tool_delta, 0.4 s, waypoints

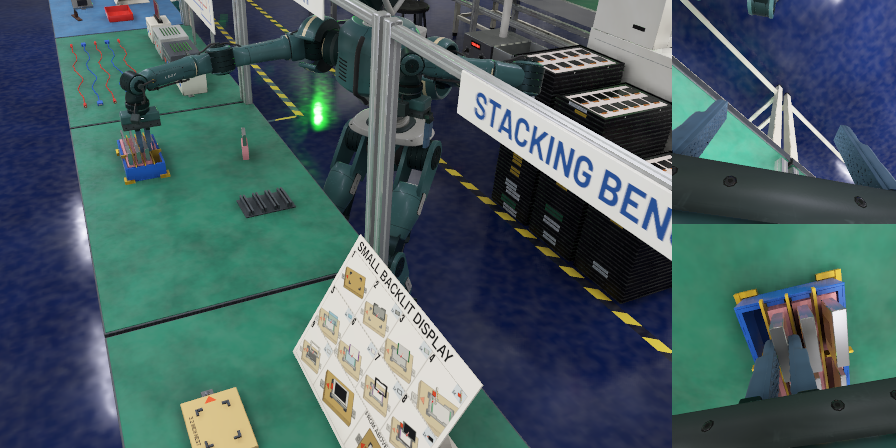R -586 870 1745, 0 100 1, -92 0 -39, 11. L 189 729 1527, 0 100 0, 84 0 -55, 110. Base. Camera 960, 0 55 83, 100 0 0

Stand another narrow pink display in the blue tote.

R500500506500500500515 B500500500
